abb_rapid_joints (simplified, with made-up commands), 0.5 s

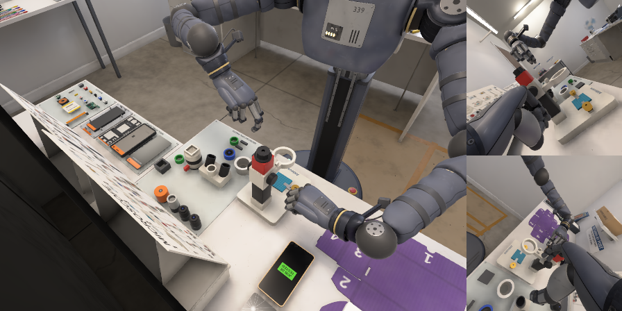R joints 73 47 -66 107 98 -71 -28, 487 -104 252, 0 0 -100, 10 100 0, 71, tips 15 4 125, 24 90 126, 6 90 125, -10 40 66, -21 39 59. L joints 54 34 -61 61 133 -76 -97, 557 106 116, -7 -54 -84, 18 82 -55, 0, tips 21 -43 81, 18 -44 123, 6 -44 74, -10 -40 66, -22 -39 60. Torso joints 742. Base. Camera 942 232 754, -50 -42 -75, -59 80 -5
T_ROB_R: MoveAbsJ [72.6,46.5,-65.6,107.4,98.5,-70.9,-28.1], v10, fine, tool0;
T_ROB_R: g_MoveTo 71.1;
T_ROB_R: Set_thumb [14.9,3.7,124.6];
T_ROB_R: Set_index [24.2,89.8,125.5];
T_ROB_R: Set_middle [6.4,89.8,125.2];
T_ROB_R: Set_ring [-9.8,39.8,65.9];
T_ROB_R: Set_little [-20.9,38.8,59.3];
T_ROB_L: MoveAbsJ [54.1,33.6,-61.2,60.9,132.5,-76.0,-96.5], v10, fine, tool0;
T_ROB_L: g_MoveTo 0.0;
T_ROB_L: Set_thumb [21.1,-43.3,80.5];
T_ROB_L: Set_index [17.9,-43.9,123.2];
T_ROB_L: Set_middle [5.9,-43.7,74.3];
T_ROB_L: Set_ring [-9.7,-40.2,66.0];
T_ROB_L: Set_little [-22.4,-38.9,59.9];
Set_torso [741.9];
Set_base [0.0,0.0,0.0];

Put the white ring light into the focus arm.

T_ROB_R: MoveAbsJ [60.0,50.1,-71.6,106.3,91.8,-59.1,-37.4], v300, fine, tool0;
T_ROB_R: g_MoveTo 70.7;
T_ROB_R: Set_thumb [14.9,4.2,124.6];
T_ROB_R: Set_index [24.1,90.0,125.5];
T_ROB_R: Set_middle [6.6,89.9,125.0];
T_ROB_R: Set_little [-20.6,38.8,59.5];
T_ROB_L: MoveAbsJ [63.9,28.9,-62.4,43.3,131.1,-90.3,-98.3], v150, fine, tool0;
T_ROB_L: Set_thumb [21.7,-44.6,81.1];
T_ROB_L: Set_index [17.0,-46.9,124.5];
T_ROB_L: Set_middle [5.9,-43.4,74.2];
T_ROB_L: Set_ring [-9.8,-40.3,66.2];
T_ROB_L: Set_little [-22.2,-39.0,60.5];
